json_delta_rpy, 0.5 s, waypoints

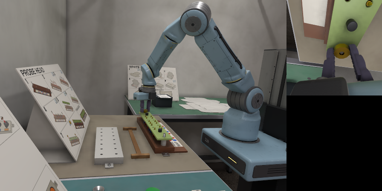R 439 -207 68, 0 0 -100, 91 41 0, 27. Base. Camera 680 713 306, -22 -96 -17, -97 22 7

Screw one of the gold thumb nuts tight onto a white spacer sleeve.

{"arm": {"position": {"x": 1.4, "y": 1.8, "z": 6.0}, "rotation": {"roll": 0.0, "pitch": -0.2, "yaw": -1.1}, "grip": 0.58}, "base": {"forward": 0.0, "left": 0.1, "turn_left": 0.0}}
